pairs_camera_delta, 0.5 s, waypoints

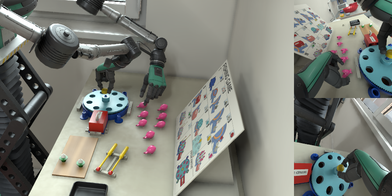R -160 -35 1391, -5 86 51, -82 -33 47, 11, tips 15 29 125, 15 65 126, 7 44 65, -10 42 58, -21 41 52. L -12 2 1425, -40 83 38, -25 -50 83, 30, tips 15 -16 124, 15 -77 125, 6 -44 74, -10 -40 67, -21 -39 60. Base. Camera 1549, 5 -86 -51

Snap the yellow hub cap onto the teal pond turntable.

R: position x=+2 y=+5 z=+4 rotation rx=-0.4 ry=-0.2 rz=+0.2 grip=-10 thumb thumb_x=+1 thumb_y=+6 thumb_z=-1 index index_x=+0 index_y=-5 index_z=-1 middle middle_x=+0 middle_y=+0 middle_z=+3 ring ring_x=+0 ring_y=-1 ring_z=+2 little little_x=+0 little_y=+0 little_z=+1 | L: position x=+0 y=+0 z=+0 grip=+1 thumb thumb_x=+0 thumb_y=+0 thumb_z=+0 index index_x=+0 index_y=+0 index_z=+0 middle middle_x=+0 middle_y=+0 middle_z=+0 ring ring_x=+0 ring_y=+0 ring_z=+0 little little_x=+0 little_y=+0 little_z=+0 | base forward=+0 left=+0 turn_left=+0.0
